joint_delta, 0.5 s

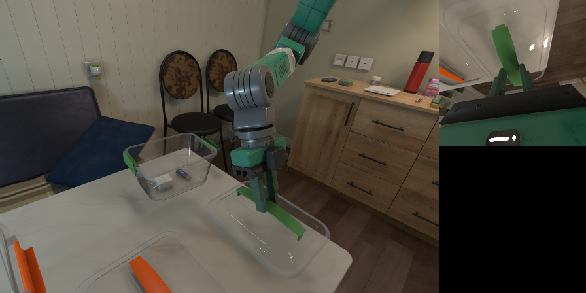R joints 125 32 -142 111 39 -78 109, 250 38 107, 1 36 -93, -100 2 0, 28. Torso joints 376. Base. Camera 576 216 418, -63 -62 -48, -72 69 6

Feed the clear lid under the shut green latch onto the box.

R484539629714555307681472 T499 B500500500
